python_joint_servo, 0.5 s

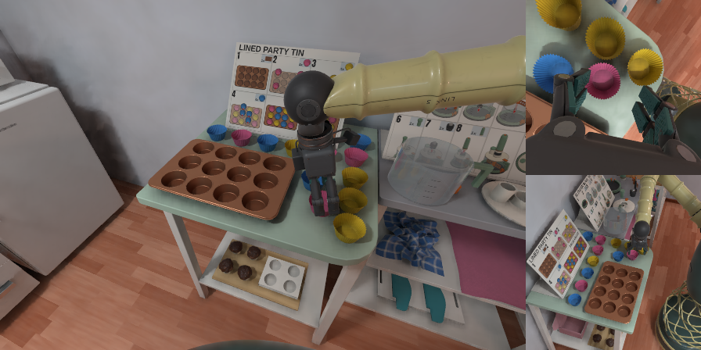R joints 123 32 74 126 112 91 -10, 524 -61 877, 3 -25 -97, -99 -12 0, 80. Torso joints 408. Head 9 41. Camera 133 13 1264, 74 12 -66, 16 -99 0
arm.servo_j([2.149, 0.566, 1.292, 2.201, 1.957, 1.591, -0.171])
arm.gripper.move(0.080)
torso.move(0.408)
head.move(0.163, 0.720)

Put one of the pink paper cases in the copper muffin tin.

arm.servo_j([2.148, 0.592, 1.245, 2.152, 1.984, 1.596, 0.017])
